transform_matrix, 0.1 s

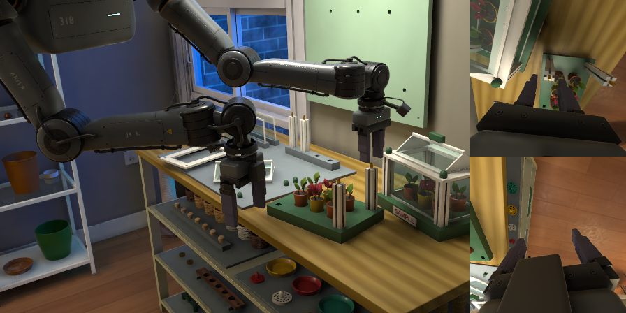R 463 22 176, 0 0 -100, 0 -100 0, 94. L 572 442 184, 1 1 -100, -30 -95 -1, 41. Base. Camera 1068 -785 643, -58 75 -32, 80 59 -7
right matrix: 1.000 0.000 0.000 0.463 0.000 -1.000 0.000 0.022 0.000 0.000 -1.000 0.176; gripper: 0.094
left matrix: 0.954 -0.301 0.008 0.572 -0.301 -0.954 0.005 0.442 0.006 -0.007 -1.000 0.184; gripper: 0.041
base: 0.000 0.000 0.000

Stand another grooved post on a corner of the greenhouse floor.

left matrix: 0.951 -0.309 -0.001 0.544 -0.309 -0.951 0.004 0.467 -0.002 -0.003 -1.000 0.205
